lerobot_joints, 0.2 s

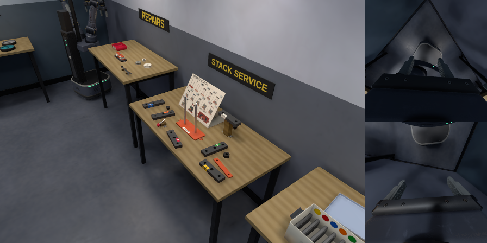R joints -30 13 8 88 -18 92 39, 369 -79 1077, 0 0 -100, 0 100 0, 110. L joints -15 -3 2 92 -19 96 44, 341 240 1097, 0 0 -100, 47 -88 0, 62. Torso joints 420. Base. Camera -1716 -3317 1897, 62 53 -58, 65 -76 0
{"right_j1.pos": -29.9, "right_j2.pos": 13.3, "right_j3.pos": 8.1, "right_j4.pos": 88.0, "right_j5.pos": -17.5, "right_j6.pos": 91.5, "right_j7.pos": 39.5, "right_grip.pos": 100, "left_j1.pos": -14.5, "left_j2.pos": -3.3, "left_j3.pos": 2.0, "left_j4.pos": 92.5, "left_j5.pos": -19.0, "left_j6.pos": 96.4, "left_j7.pos": 43.6, "left_grip.pos": 56, "t1.pos": 419.6, "forward.pos": 0.0, "left.pos": 0.0, "turn_left.pos": 0.0}

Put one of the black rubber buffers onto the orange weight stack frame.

{"right_j1.pos": -29.9, "right_j2.pos": 13.3, "right_j3.pos": 8.1, "right_j4.pos": 88.1, "right_j5.pos": -17.5, "right_j6.pos": 91.5, "right_j7.pos": 39.6, "right_grip.pos": 100, "left_j1.pos": -14.7, "left_j2.pos": -3.4, "left_j3.pos": 1.7, "left_j4.pos": 92.5, "left_j5.pos": -19.0, "left_j6.pos": 96.3, "left_j7.pos": 43.5, "left_grip.pos": 56, "t1.pos": 395.0, "forward.pos": -0.1, "left.pos": -0.1, "turn_left.pos": 0.0}
